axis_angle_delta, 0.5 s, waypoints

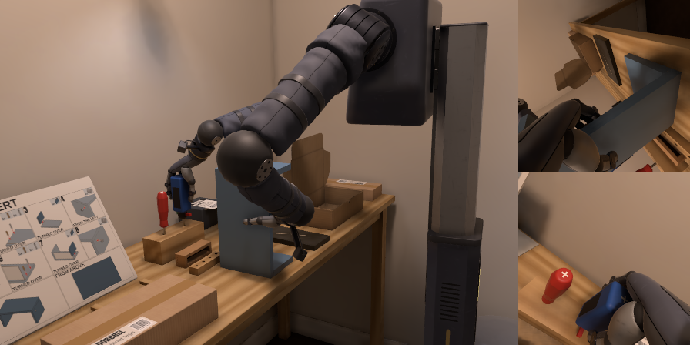R 655 -11 162, 1 2 -100, 99 -12 1, 50, tips 15 14 124, 23 79 125, 6 79 125, -10 40 66, -21 39 60. L 369 89 149, 96 -10 -26, 14 98 15, 33, tips 15 -22 124, 21 -71 125, 4 -70 125, -13 -71 121, -28 -75 110. Base. Camera -181 1200 569, 42 -88 -23, -91 -42 -4

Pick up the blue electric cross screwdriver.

right position: 0.0 0.0 0.0; gripper: 3.4; thumb: 0.0 0.7 0.0; index: 0.0 -1.0 0.0; middle: 0.0 -1.0 0.0; ring: 0.0 0.0 0.1; little: 0.1 0.0 0.0
left gripper: 2.0; thumb: 0.0 -0.5 0.0; index: 0.0 0.8 0.0; middle: 0.0 1.0 0.0; ring: 0.0 1.0 0.0; little: 0.0 0.9 0.0
base: 0.0 0.0 0.0
